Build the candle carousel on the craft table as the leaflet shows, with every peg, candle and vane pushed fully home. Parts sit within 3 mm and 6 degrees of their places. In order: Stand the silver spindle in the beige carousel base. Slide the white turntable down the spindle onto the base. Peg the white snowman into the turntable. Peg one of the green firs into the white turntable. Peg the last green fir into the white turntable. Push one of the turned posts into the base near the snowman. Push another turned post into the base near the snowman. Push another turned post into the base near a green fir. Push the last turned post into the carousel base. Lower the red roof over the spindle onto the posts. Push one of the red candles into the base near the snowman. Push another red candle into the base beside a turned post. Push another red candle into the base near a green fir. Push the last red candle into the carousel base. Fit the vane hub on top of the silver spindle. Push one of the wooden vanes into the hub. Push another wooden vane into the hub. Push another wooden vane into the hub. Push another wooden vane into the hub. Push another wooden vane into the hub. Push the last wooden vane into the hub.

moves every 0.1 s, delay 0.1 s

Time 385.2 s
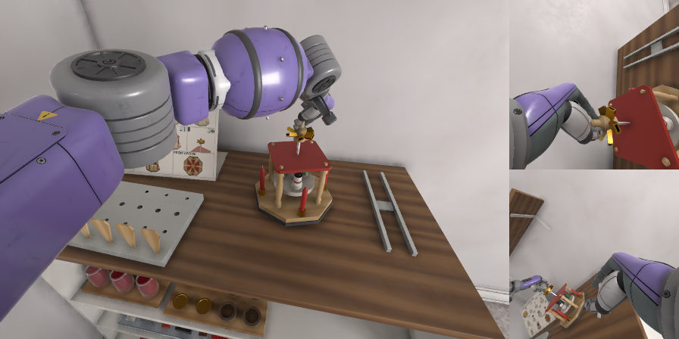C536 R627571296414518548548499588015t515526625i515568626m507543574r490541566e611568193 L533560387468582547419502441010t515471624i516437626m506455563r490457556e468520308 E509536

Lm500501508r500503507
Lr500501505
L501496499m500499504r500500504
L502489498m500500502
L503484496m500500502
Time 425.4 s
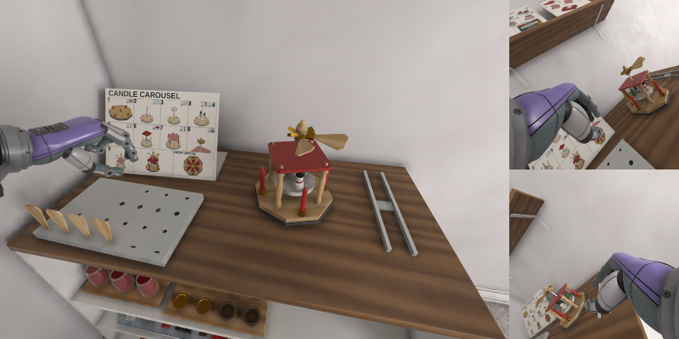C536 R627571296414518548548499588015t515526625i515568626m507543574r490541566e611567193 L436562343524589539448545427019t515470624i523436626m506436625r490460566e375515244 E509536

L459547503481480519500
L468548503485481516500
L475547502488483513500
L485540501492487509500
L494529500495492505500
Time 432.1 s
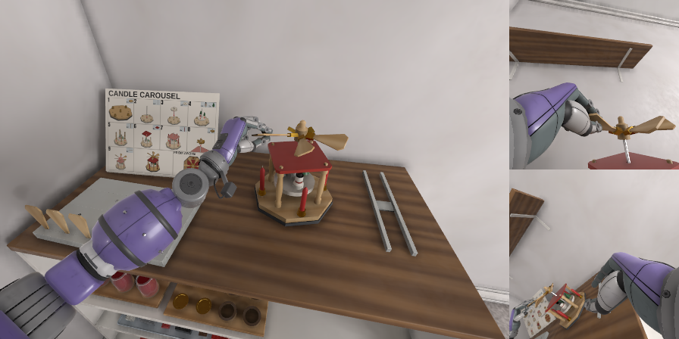C536 R627571296414518548548499588015t515526625i515568626m507543574r490541566e611567193 L508563376576529557503587451000t516462625i524447626m507447626r490458557e422583284 E509536

L504500502
L505501502
L505501502
L505502502
L505501502
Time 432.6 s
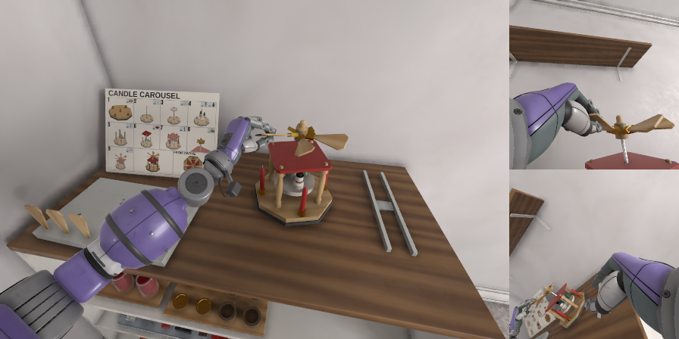C536 R627571296414518548548499588015t515526625i515568626m507543574r490541566e611567193 L511563377576530557503587451000t516462625i524447626m507447626r490458557e425583285 E509536

L505501502
L504501502
L503501502
hold
hold
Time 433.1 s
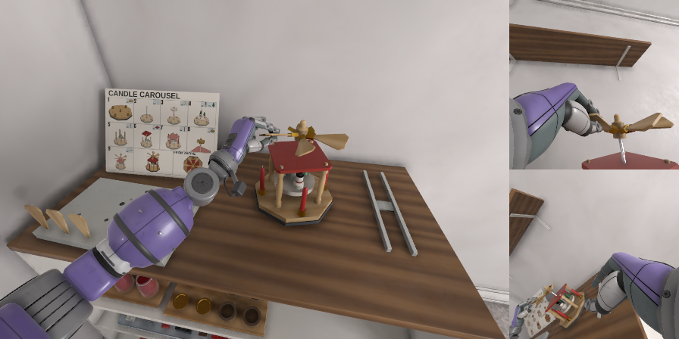C536 R627571296414518548548499588015t515526625i515568626m507543574r490541566e611567193 L513563378576530557503587451000t516462625i524447626m507447626r490458557e428584286 E509536

hold
Lt502489496
L501499498501497500500e502503498
L504499494501493500500e503505496
L506500491500489500500e500501499
L512501486500480500500
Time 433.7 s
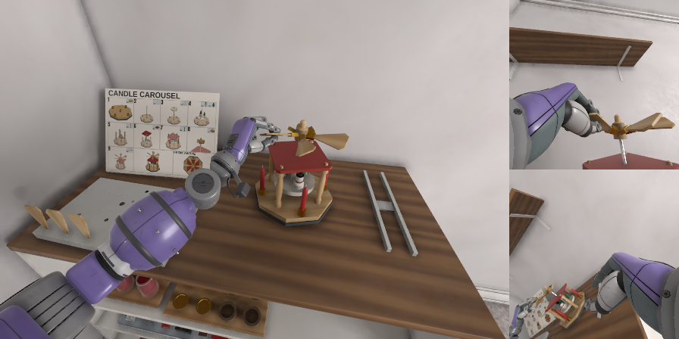C536 R627571296414518548548499588015t515526625i515568626m507543574r490541566e611567193 L513563377574529561505588452000t516461625i524447626m507447626r490458557e428585285 E509536

L517501481500471500500
L524502478499465500500
L528501480499463500500e571516496
L530500484500463500500e581506497
L529499489500466500500e580493500
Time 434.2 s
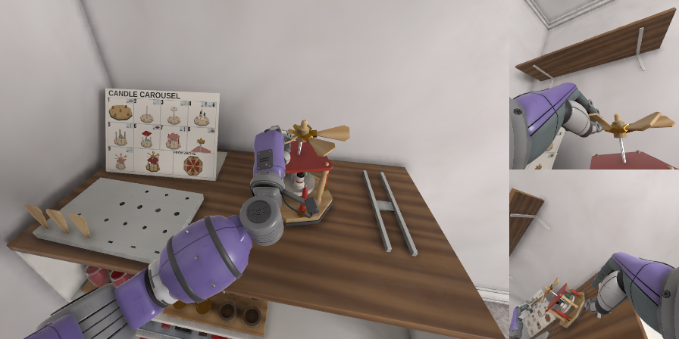C536 R627571296414518548548499588015t515526625i515568626m507543574r490541566e611567193 L522564369534530589529587460000t516461625i524447626m507447626r490458557e447590283 E509536

L524499492500473500500e564484504
L517498495501482501500e541481507
L508498498501490500500e522487505
L503499499500496500500
hold
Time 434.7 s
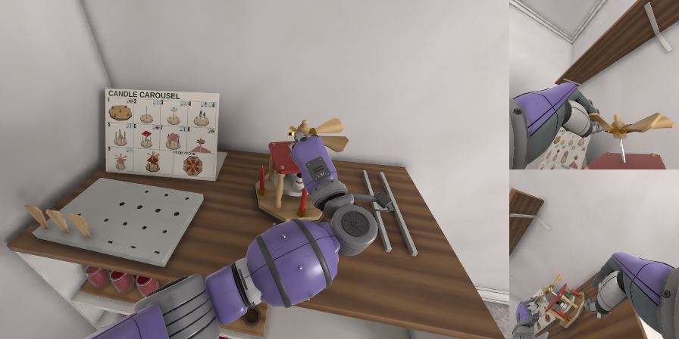C536 R627571296414518548548499588015t515526625i515568626m507543574r490541566e611567193 L530564366494529595543587476000t516462625i524447626m507447626r490458557e475584285 E509536

L500500500
hold
hold
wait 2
L500500500500500499500t502491498
Lt501496499i499502499m500502499e498497504
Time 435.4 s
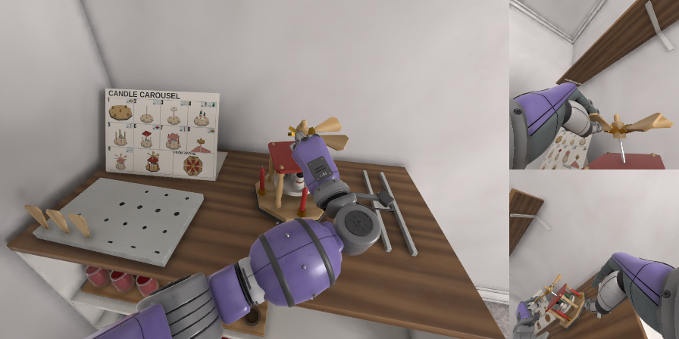C536 R627571296414518548548499588015t515526625i515568626m507543574r490541566e611567193 L530564366493529595543587476000t516462625i524447626m507447626r490458557e475584285 E509536

Lt500500499i500499500m500499500
Lt500501500
Lt500501500i500498500m500498500
Lt500502500i500498500m500497500
Lt500504500i500495500m500495500
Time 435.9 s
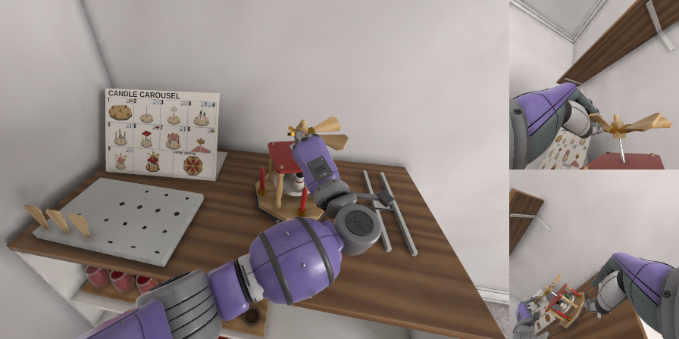C536 R627571296414518548548499588015t515526625i515568626m507543574r490541566e611567193 L530564365493529595543587476004t516464625i524445626m507446626r490458557e475583286 E509536

Lt500508499i500490499m500491499r500501504
Lt500511499i500488499m500488499r500501505
Lt500507499r500502506
Lr500501505
Lm500499500
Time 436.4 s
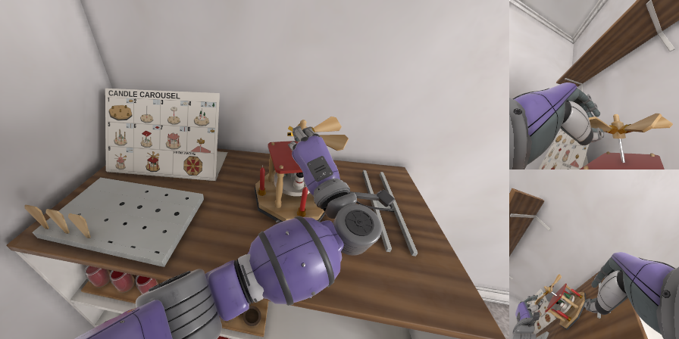C536 R627571296414518548548499588015t515526625i515568626m507543574r490541566e611567193 L530564366493529595543587476026t516474624i524433625m507433625r490459562e475583286 E509536

L499499495e497500501
L498498487e493500503
L494497480500501500500e485500505
L489497474501502499500e478505503
L476500474504506499500e461512499
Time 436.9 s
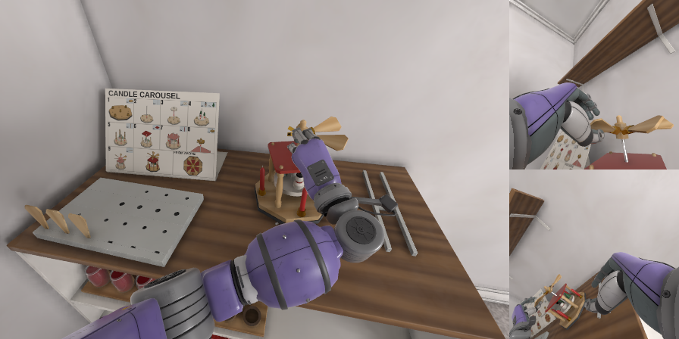C536 R627571296414518548548499588015t515526625i515568626m507543574r490541566e611567193 L529563361494529595543587476028t516475624i524431625m507432625r490460565e471584287 E509536

L457504478508510500500r500500501e436516495
L441506484511514501500e414510492
L435507489511517502500e403497488
L433508492511520505500t499496500i500505500m500505500e398481482
L433509494510521509500e400466476
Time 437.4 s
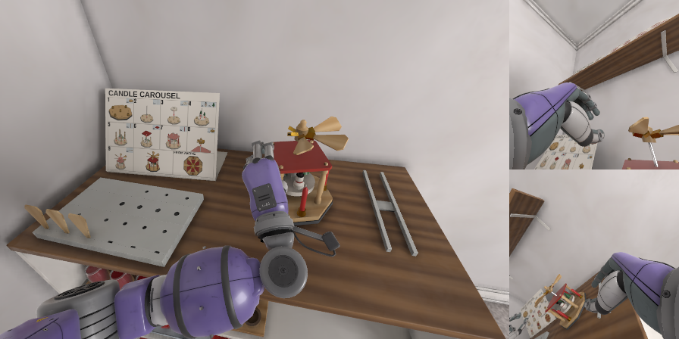C536 R627571296414518548548499588015t515526625i515568626m507543574r490541566e611567193 L506564350514516598538590480028t516475624i524431625m507432625r490460566e435588284 E509536

L431509496507522513500e406451471
L433509497503521516500t500498499m500502499r500500499e419440467
L432508498498520520500t500500501m499500500e431431462
L435507499492518524500t500499500i499501500m500501500
L436507500486514527500t501495499i499503499m500503499r500500498
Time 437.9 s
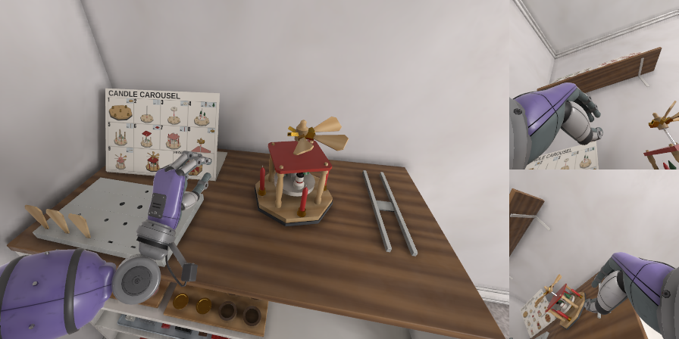C536 R627571296414518548548499588015t515526625i515568626m507543574r490541566e611567193 L472569348547516587506598479019t515470624i524436625m506437625r490460566e388561269 E509536

L437507500480509528500t500499500i500499500m500499500r500500501
L438507500475504528500i500499500r500500501
L442508500472499527500m500498501
L450508500474495523500t500501500
L463507501480493516500t500501500
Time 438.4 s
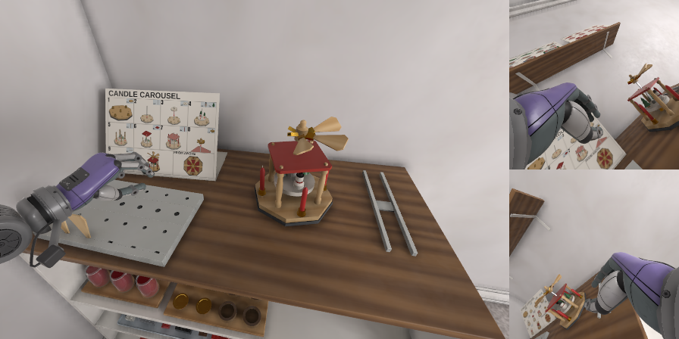C536 R627571296414518548548499588015t515526625i515568626m507543574r490541566e611567193 L439575348538567563456573448018t515469624i523436625m506436625r490460566e374530248 E509536

Re500500500 L474506501485493511500e501481498
L477505501487493509500e503477504
L478506501488494509500e503480504
L470508502484491511500e502491504
L457515502478485514500e501505508
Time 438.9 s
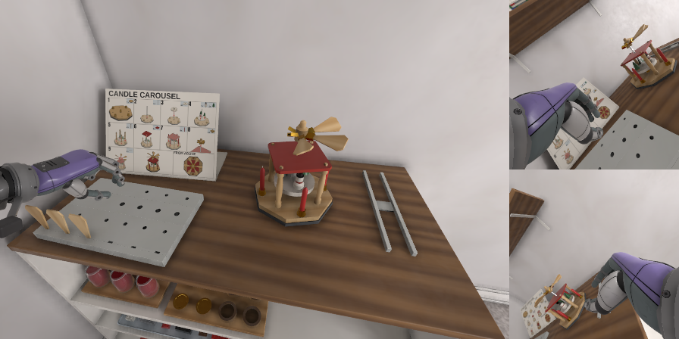C536 R627571296414518548548499588015t515526625i515568626m507543574r490541566e611567193 L422579348512589543450543425019t515470624i523436625m506436625r490460566e375519247 E509536

L451520502477481515500
L453525502480481514500
L464526501485484510500
L480523501491490506500
L491518501495495504500
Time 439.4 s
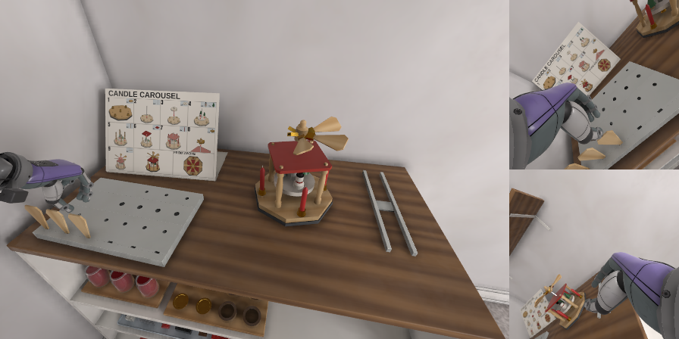C536 R627571296414518548548499588015t515526625i515568626m507543574r490541566e611567193 L398591347483598507471502404019t515470624i523436625m506436625r490460566e375529252 E509536

L497513500
L499508500500499501500
hold
hold
hold
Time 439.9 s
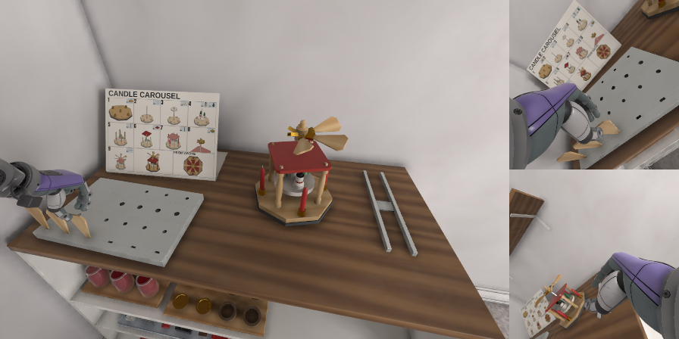C536 R627571296414518548548499588015t515526625i515568626m507543574r490541566e611567193 L395597347479598502476497403019t515470624i523436625m506436625r490460566e376535254 E509536

hold
L499509499
L498517498
L498519499
L498516500
L499514500
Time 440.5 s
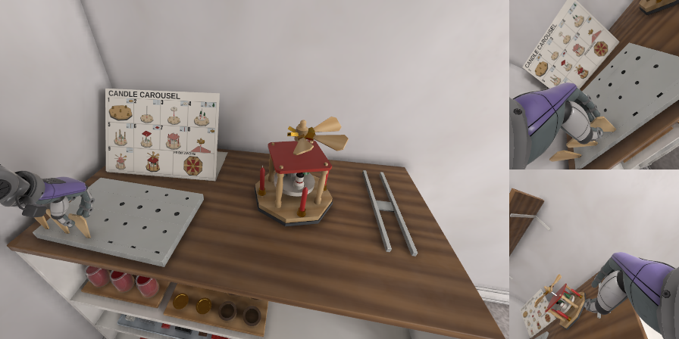C536 R627571296414518548548499588015t515526625i515568626m507543574r490541566e611567193 L395602347479598502476497403019t515470624i523436625m506436625r490460566e376537254 E509536

L499512499t500498500i500502500m500503500
L499507500t500495500i500504500m500505500
L499503500m500505500
Lt500496500i500504500m500506500
L500500500t500496500i500504500m500506500
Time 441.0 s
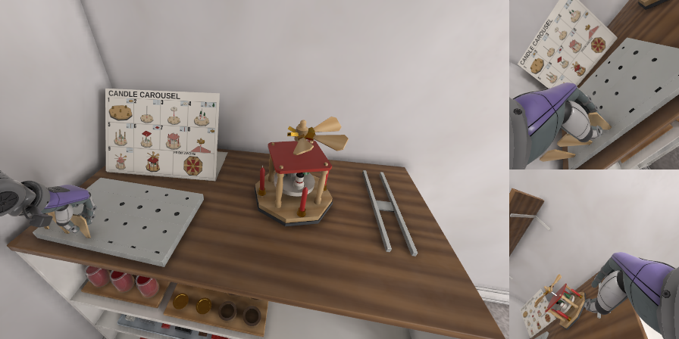C536 R627571296414518548548499588015t515526625i515568626m507543574r490541566e611567193 L394607347479598502476497403012t515466624i523440625m506441626r490460566e376539254 E509536

Lt500496500i500504500m500506500
Lt500496500i500505500m500505499
Lt500498500i500505500
Lt500501500i500505500m500501499
Lt500496499i500501500m500503499
